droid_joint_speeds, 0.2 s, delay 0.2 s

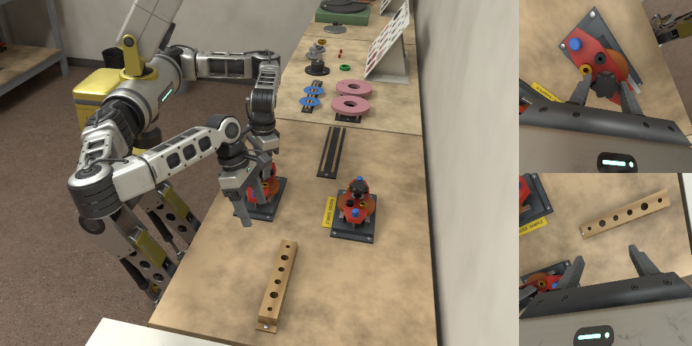R joints 109 71 -97 125 -97 87 64, 415 -292 952, 34 -7 -94, -19 -98 0, 80. L joints 91 8 -86 94 -89 94 -58, 388 -39 900, 0 0 -100, -58 81 0, 49. Torso joints 327. Base. Camera 582 -1145 1639, -15 82 -56, 98 18 1

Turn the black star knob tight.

[-0.02, -0.01, -0.01, -0.04, 0.00, -0.02, -0.02, 0.27, -0.02, -0.02, 0.01, -0.07, 0.01, 0.02, -2.13, 0.70, 0.000, -0.002, 0.000, 0.00]
